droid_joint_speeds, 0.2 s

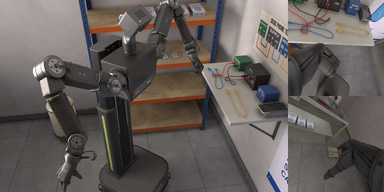R joints 24 137 -77 127 -128 42 -57, 170 -610 107, 0 0 -100, 0 -100 0, 60, tips 13 -11 103, 13 87 104, 5 37 62, -8 34 56, -18 32 50. L joints 14 136 -72 134 31 17 152, 273 393 113, 25 -78 -57, -53 -60 60, 0, tips 18 -37 68, 15 -40 105, 5 -37 63, -8 -33 56, -19 -32 50. Torso joints 713. Base. Camera 784 -948 1026, -46 65 -60, 84 55 -4

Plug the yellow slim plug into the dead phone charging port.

[0.00, 0.01, 0.00, 0.01, 0.00, 0.00, 0.00, 0.25, 0.000, 0.000, 0.000, 0.000, 0.000, 0.000, 0.000, 0.000, 0.000, 0.000, 0.000, 0.000, 0.000, 0.000, 0.000, 0.00, 0.00, -0.01, 0.00, 0.00, 0.01, 0.00, 1.00, 0.000, 0.000, 0.000, 0.000, 0.000, 0.000, 0.000, 0.000, 0.000, 0.000, 0.000, 0.000, 0.000, 0.000, 0.000, 0.000, 0.049, -0.015, 0.54]
